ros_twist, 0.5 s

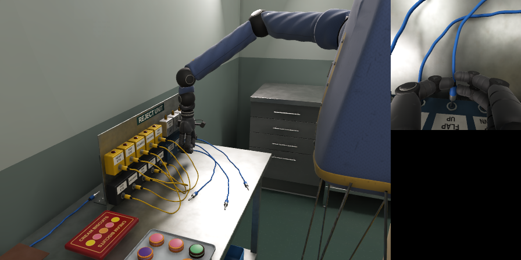R 753 -380 48, -2 0 -100, -4 100 0, 2, tips 0 -15 159, 15 6 160, -15 12 160. Base. Camera 150 938 689, 37 -86 -35, -92 -39 -2

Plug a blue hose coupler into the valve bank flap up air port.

twist: {linear: {x: 0.022, y: 0.000, z: 0.001}, angular: {x: 0.00, y: 0.00, z: 0.00}}
gripper: {position: 0.000}
thumb: {thumb_x: 0.000, thumb_y: 0.000, thumb_z: 0.000}
index: {index_x: 0.000, index_y: 0.000, index_z: 0.000}
middle: {middle_x: 0.000, middle_y: 0.000, middle_z: 0.000}
cmd_vel: {linear: {x: 0.000, y: 0.000}, angular: {z: 0.000}}
